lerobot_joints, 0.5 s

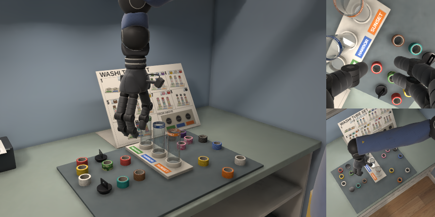R joints 98 14 -119 89 -63 9 39, 803 6 145, -1 1 -100, -57 82 1, 41, tips 0 -32 176, 15 31 178, -15 31 178. Torso joints 845. Base. Camera 80 304 442, 84 -45 -29, -47 -88 1
{"j1.pos": 98.1, "j2.pos": 14.1, "j3.pos": -118.9, "j4.pos": 88.5, "j5.pos": -62.8, "j6.pos": 8.7, "j7.pos": 39.4, "grip.pos": 27, "thumb_x.pos": 0.0, "thumb_y.pos": -32.3, "thumb_z.pos": 176.4, "index_x.pos": 15.2, "index_y.pos": 31.0, "index_z.pos": 177.8, "middle_x.pos": -15.2, "middle_y.pos": 31.2, "middle_z.pos": 177.7, "t1.pos": 845.4, "forward.pos": 0.0, "left.pos": 0.0, "turn_left.pos": 0.0}

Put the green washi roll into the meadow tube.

{"j1.pos": 92.2, "j2.pos": 5.0, "j3.pos": -120.5, "j4.pos": 74.8, "j5.pos": -60.4, "j6.pos": 9.5, "j7.pos": 36.8, "grip.pos": 27, "thumb_x.pos": 0.0, "thumb_y.pos": -32.2, "thumb_z.pos": 176.4, "index_x.pos": 15.2, "index_y.pos": 30.6, "index_z.pos": 177.6, "middle_x.pos": -15.2, "middle_y.pos": 30.5, "middle_z.pos": 177.8, "t1.pos": 844.7, "forward.pos": -0.1, "left.pos": 0.0, "turn_left.pos": 0.0}
